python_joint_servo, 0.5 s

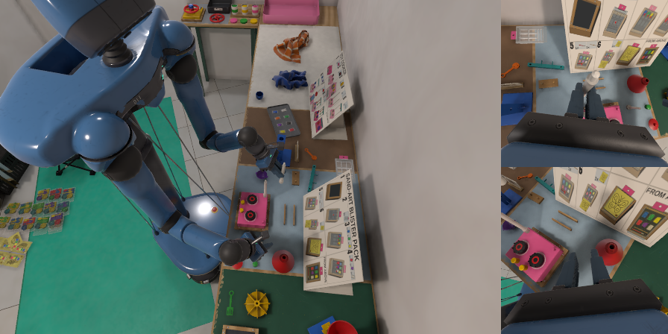R joints 17 3 116 38 -99 125, 514 -196 152, 40 51 -76, 78 -62 0, 26. L joints -26 6 131 -12 -99 -167, 510 72 233, 62 -7 -78, -12 -99 0, 11. Torso joints 694. Base. Camera 571 -525 1191, -17 52 -84, 96 26 -3
right.servo_j([0.296, 0.060, 2.017, 0.669, -1.729, 2.174])
right.gripper.move(0.026)
left.servo_j([-0.446, 0.098, 2.291, -0.214, -1.731, -2.923])
left.gripper.move(0.011)
torso.move(0.694)
base.move(0.000, 0.000, 0.000)

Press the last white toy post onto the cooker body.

left.servo_j([-0.689, -0.001, 2.225, -0.224, -1.568, -2.871])
left.gripper.move(0.000)
